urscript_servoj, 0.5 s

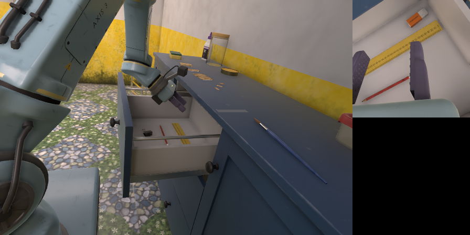R joints -42 34 22 118 -104 79 -59, 433 317 182, 74 -32 -59, -38 -92 2, 53. Torso joints 293. Camera 207 -221 431, 33 83 -44, 94 -29 15
servoj([-0.7266, 0.5859, 0.3913, 2.0562, -1.8204, 1.3842, -1.0301])
rq_move(67)
set_torso([0.293])

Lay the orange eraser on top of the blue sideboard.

servoj([-0.7136, 0.8117, 0.3267, 1.9172, -1.6940, 1.4754, -0.8747])
rq_move(78)
